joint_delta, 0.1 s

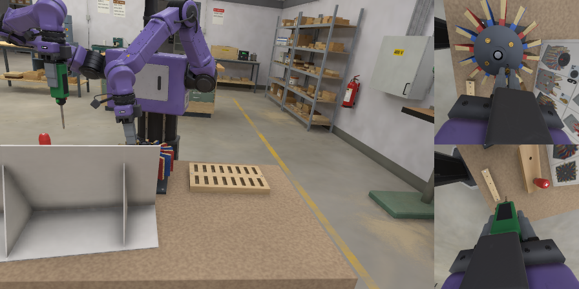R joints 131 56 77 115 -17 -124 12, 406 -202 327, 0 1 -100, 100 0 0, 46. L joints 154 -15 28 103 8 -62 152, 438 50 170, -2 16 -99, 99 13 0, 10. Torso joints 781. Base. Camera 1296 350 515, -93 -2 -36, -6 99 10

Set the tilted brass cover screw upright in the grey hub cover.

R502500500500502499501490 L491495497502495514497490 B500500500
